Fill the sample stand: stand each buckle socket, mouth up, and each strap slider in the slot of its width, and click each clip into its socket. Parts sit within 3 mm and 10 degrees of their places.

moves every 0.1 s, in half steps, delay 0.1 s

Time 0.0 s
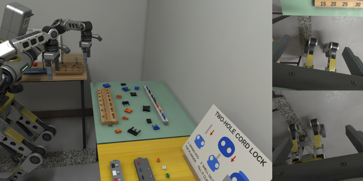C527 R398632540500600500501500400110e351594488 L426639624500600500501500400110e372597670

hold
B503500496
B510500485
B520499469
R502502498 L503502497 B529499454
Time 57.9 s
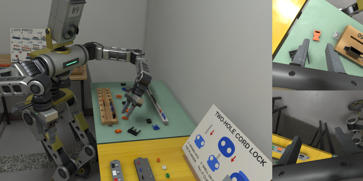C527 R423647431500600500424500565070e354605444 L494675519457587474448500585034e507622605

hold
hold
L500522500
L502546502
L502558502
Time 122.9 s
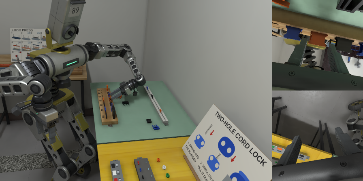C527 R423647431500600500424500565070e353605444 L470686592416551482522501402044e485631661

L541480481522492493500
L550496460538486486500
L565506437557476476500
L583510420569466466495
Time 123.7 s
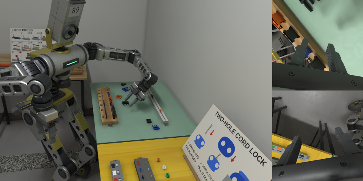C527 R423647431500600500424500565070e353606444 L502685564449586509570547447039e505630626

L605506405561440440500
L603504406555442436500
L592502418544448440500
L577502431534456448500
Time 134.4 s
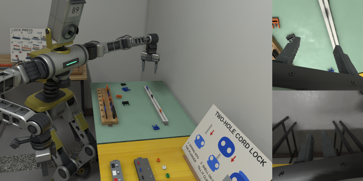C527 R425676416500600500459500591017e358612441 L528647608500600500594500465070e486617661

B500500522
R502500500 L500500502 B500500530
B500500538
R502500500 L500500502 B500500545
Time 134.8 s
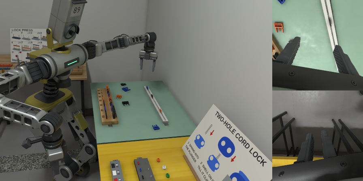C527 R438676419500600500451500587017e369612439 L524647619500600500596500473070e478617669

B500500551
L500500502 B500500557
B500500562
R502500502 B500500568
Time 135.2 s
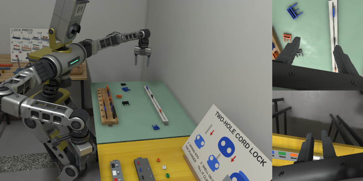C527 R462676429500600500438500578017e391612437 L513647640500600500599500490070e460617681

B500500572
B500500576
B500500579
B500500582
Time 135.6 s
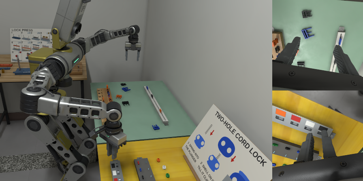C527 R491676447500600500422500562017e420612439 L494647665500600500599500512070e433617693

L498500502 B500500584
B500500585
B500500586
B500500585
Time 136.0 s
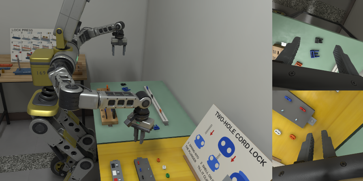C527 R518676476500600499409500541017e452612450 L466647687500600500593500537070e400617699

B500500584
B500500582
B500500580
B500500577
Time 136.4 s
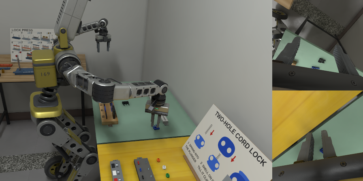C527 R537676509500600499402500518017e479612468 L435647701500600500581500558070e367617696

B500500573
L502500500 B500500569
B500500564
B500500558
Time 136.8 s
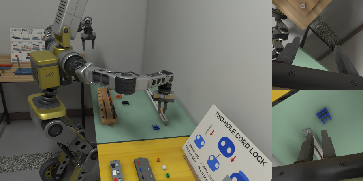C527 R546676540500600499400500497017e497612487 L407647707500600500568500574070e342617688

B500500551
R500500498 B500500545
L502500498 B500500538
B500500531
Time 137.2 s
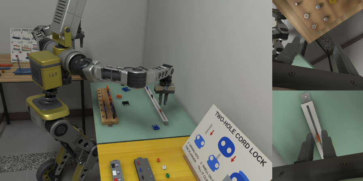C527 R548676561500600499401500483017e507612502 L388647707500600500557500582070e326617680

B500500524
R500500498 B500500516
L502500500 B500500508
R500500498
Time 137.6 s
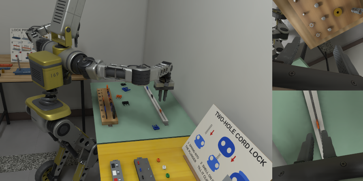C527 R549676568500600499402500478017e511612508 L381647707500600500553500585070e320617676

hold
hold
hold
R500514500
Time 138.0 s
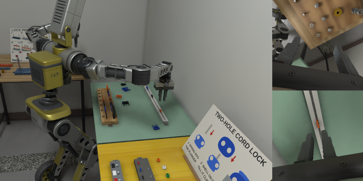C527 R549676568500600500402500478017e511612508 L381647707500600500553500585070e320617677

R500528500
R500536500
R500534500
R500522500
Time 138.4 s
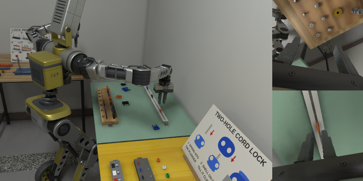C527 R549683568500600499402500478017e511613509 L381647707500600500553500585070e320617677

hold
hold
hold
R500508500
R500520500
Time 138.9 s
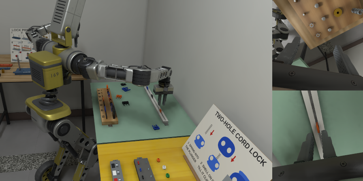C527 R549684568500600500402500478017e511613509 L381647707500600500553500585070e320617677

R500538500
R500550500502500500500
R500544500
R500530500
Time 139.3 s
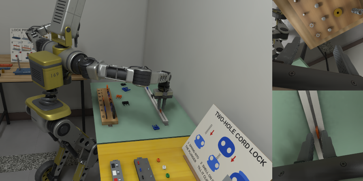C527 R549693568500600500402500478017e512615511 L381647707500600500553500585070e320617677

R500514500
hold
hold
R500500500500500500483
hold
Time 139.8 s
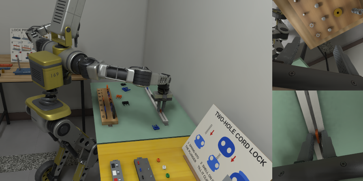C527 R549695568500600500402500478017e512615511 L381647707500600500553500585070e320617677

hold
hold
hold
hold
R500484500
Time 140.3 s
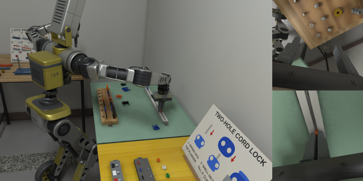C527 R549695568500600500402500478003e512615511 L381647707500600500553500585070e320617677

R498468502
R493452505
R484446509500500502500
R462458522499500504500
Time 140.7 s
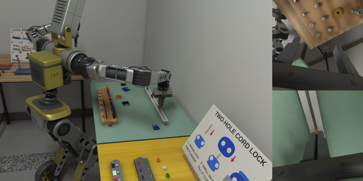C527 R547686569500600501402500478003e511614509 L381647707500600500553500585070e320617677

R435478535501500506500
R409492549500500508500
R392494560501500513500
R381496566501500513500
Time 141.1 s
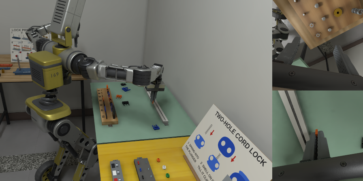C527 R529683579494600501403494478003e512613511 L381647707500600500553500585070e320617677

R376494569503500513500
R374494568503500513500e516484557
R376494569501500513500e517480569
R376494569501502513500e515484579
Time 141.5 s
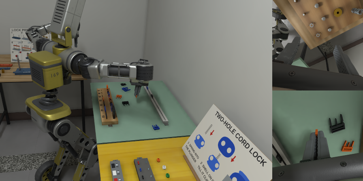C527 R503682594486599502403487478003e516610523 L381647707500600500553500585070e320617677

R376494569503502515500e510486584
R376494569503500513500e506488594
R376492569503500513500e500490602
R376494569503500513500e493492607
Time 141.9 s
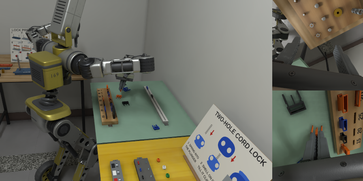C527 R477680608477597503405478478003e517607543 L381647707500600500553500585070e320617677

R380494568503500513500e485496605
R392496560502500511500
R411502552502500509500
R438524537502500509500
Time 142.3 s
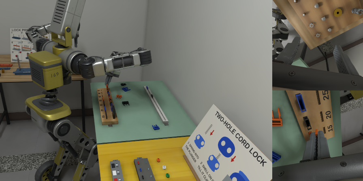C527 R454680621470595504407471477003e513607564 L381647707500600500553500585070e320617677

R464542523
R483544511
R495534505
R502520500
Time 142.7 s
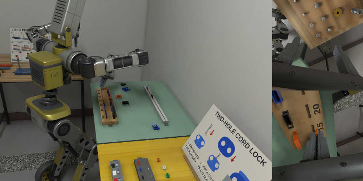C527 R449688624467594504408469477003e511612570 L381647707500600500553500585070e320617677

hold
hold
hold
R500504500
R502510502
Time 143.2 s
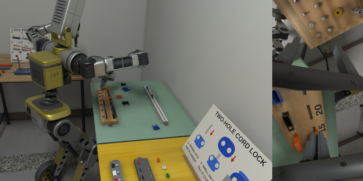C527 R449689624467594504408469477003e512613570 L381647707500600500553500585070e320617677

R502512502
R500510500
R500506500
R500504498
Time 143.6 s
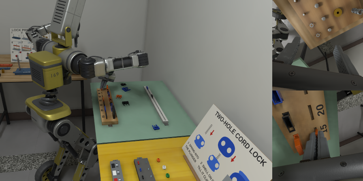C527 R449691624467594504408469477003e511614571 L381647707500600500553500585070e320617677

R505502497
R507502495500500498500
R505502497499500487500
R500502498497500475500e477466538
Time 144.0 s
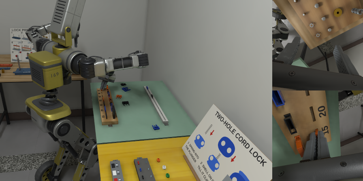C527 R450691623468595504407470477003e511613571 L381647707500600500553500585070e320617677

R500502500495500468500
R498504500495500468500
R498504502497500469500
R498506502498500473500
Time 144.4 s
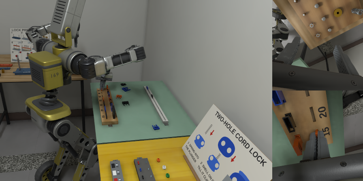C527 R449692623490600501403491478003e504606582 L381647707500600500553500585070e320617677

R498506502497500485500
R498506502
R498504500
R498502500500500500500
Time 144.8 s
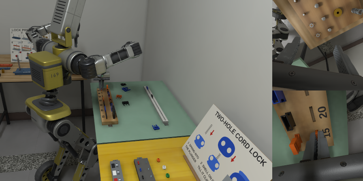C527 R449693624500600500402500478003e501605586 L381647707500600500553500585070e320617677

hold
hold
R500500500500500500510
R500498500500500500508
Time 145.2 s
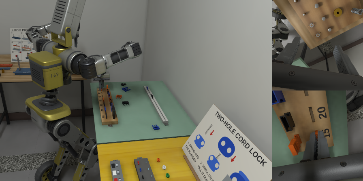C527 R449693624500600500402500478003e501605586 L381647707500600500553500585070e320617677

R500490500
R500480500
R502468500
R504460501498502500500
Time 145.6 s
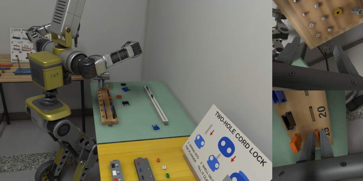C527 R449691624500600500402500478011e501603585 L381647707500600500553500585070e320617677

R516460500494506501500
R533466499485510501538
R556468498475516503500
R574472498465522500500
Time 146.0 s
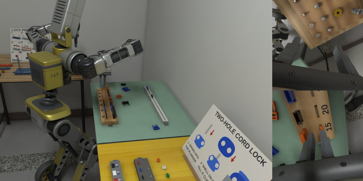C527 R454682623500600492401498483041e503600581 L381647707500600500553500585070e320617677

R589486497459526499500
R595504497455528498500
R587522497460524497500
R570532499466520495500
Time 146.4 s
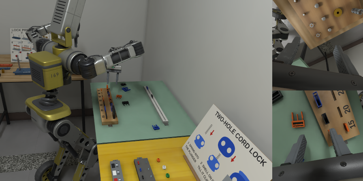C527 R473681623495593464400496504049e503605582 L381647707500600500553500585070e320617677

R548532498477512495500
R529522498487508495500
R513510499
R504504501
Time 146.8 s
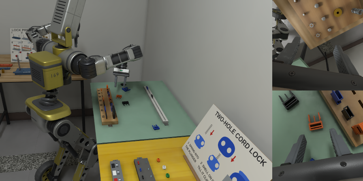C527 R482686622493587450401500513049e502610586 L381647707500600500553500585070e320617677

hold
hold
R500506498
R499514494500498500500
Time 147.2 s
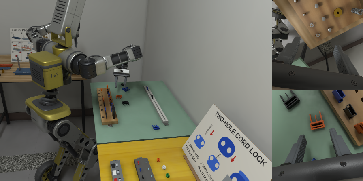C527 R482687622494587451401500513049e502610586 L381647707500600500553500585070e320617677

R497526485
R497536479
R499542475
R497540477e505514497
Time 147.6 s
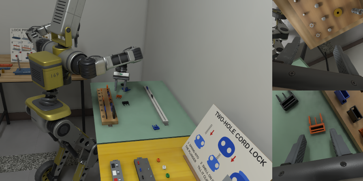C527 R481694618494587451401500512049e503613584 L381647707500600500553500585070e320617677

R498530483e502508498
R498518489
hold
R500502498
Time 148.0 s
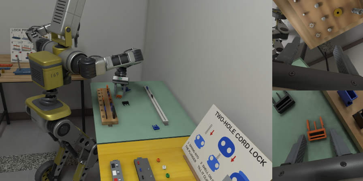C527 R481698616494587451401500512049e504615584 L381647707500600500553500585070e320617677

hold
R500500500500500502460
R500500500500500502460
R500500500500500500460
R500500500500500500490
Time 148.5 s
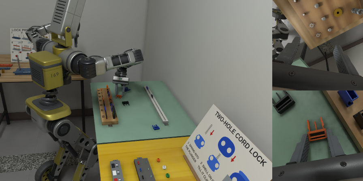C527 R481698616494587450401500512035e504615584 L381647707500600500553500585070e320617677

R500500500500500500490
R500500500500500500490
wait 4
R500486502
R501470504
R501452504501496504500
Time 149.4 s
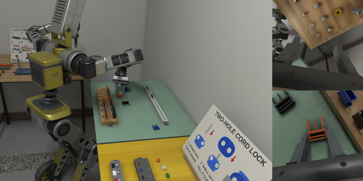C527 R481695616494587451401500512035e504613583 L381647707500600500553500585070e320617677

R498446502502490511500
R492454492507478522500
R486470480515464536500
R480478469521448552500
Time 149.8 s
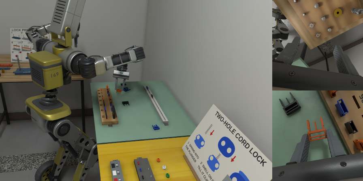C527 R479686614488588454401484495035e508609577 L381647707500600500553500585070e320617677

R476478460527436563500
R473476455535428565500
R473474455543426565500e533520409
R473472455547426564500e527524408
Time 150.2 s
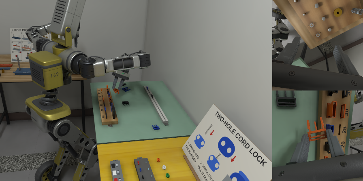C527 R474681606467588466433453443035e515613559 L381647707500600500553500585070e320617677

R473472455550428560500e518526410 Le500500502
R473474455557430558500e512528408
R473474457560432554500e505530411
R478474462557440546500e500520426
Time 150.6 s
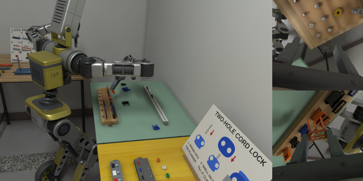C527 R468675596446581479491470405035e518619540 L381647707500600500553500585070e320617677

R481482467549452536500e497520438 Le502502502
R487498477536466524500e495520456
R491514486523480515500e497514479
R495520495511490507500e499508494
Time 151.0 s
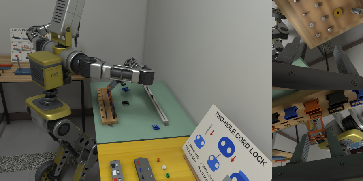C527 R465674591435575485520499402035e517622530 L381647707500600500553500585070e320617677

R498516498 Le500502500
R500506500
hold
hold
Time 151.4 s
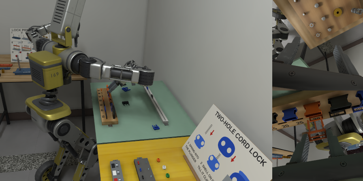C527 R465676591435574485522500402035e517622530 L381647707500600500553500585070e320617677

R502500500
R502502500
R500506500
R500510502
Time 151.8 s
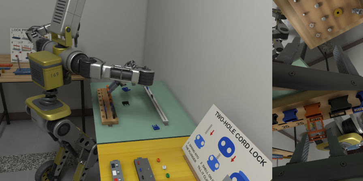C527 R465677591435574485522500402035e517623530 L381647707500600500553500585070e320617677

R500512500500502502500
R500510500
R500508500500500500500
R498504500
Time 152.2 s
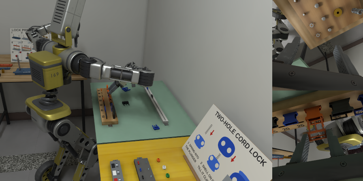C527 R465679591434574486521500402035e517624530 L381647707500600500553500585070e320617677

R496504499
R494504499500500502500
R498504500497500512500
R504502501495500523500
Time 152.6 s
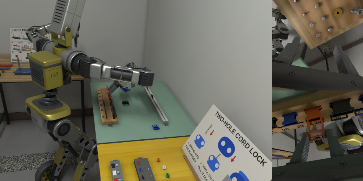C527 R464679591432572485521500402035e517624530 L381647707500600500553500585070e320617677

R508500502493500529500
R510500502493500529500
R510502502494500527500
R510506502495500523500
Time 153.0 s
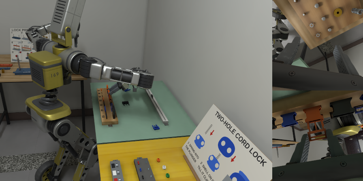C527 R466680591419555482521500402035e517629532 L381647707500600500553500585070e320617677

R506508501497500514500
R502506500
R500504500
hold
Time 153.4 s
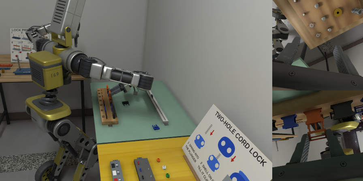C527 R467681591415550482521500402035e517631533 L381647707500600500553500585070e320617677

hold
hold
R500504500
R500510500
R500512500
